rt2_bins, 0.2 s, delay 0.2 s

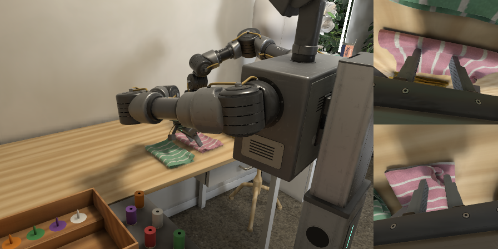R 577 -182 827, 1 3 -100, -12 -99 -4, 28. L 496 -103 799, -10 -56 -82, 98 -18 0, 50. Base. Camera -285 849 1392, 61 -69 -39, -74 -67 4

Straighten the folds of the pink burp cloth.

0 128 128 124 126 128 129 191 128 128 128 128 128 128 140 128 128 128
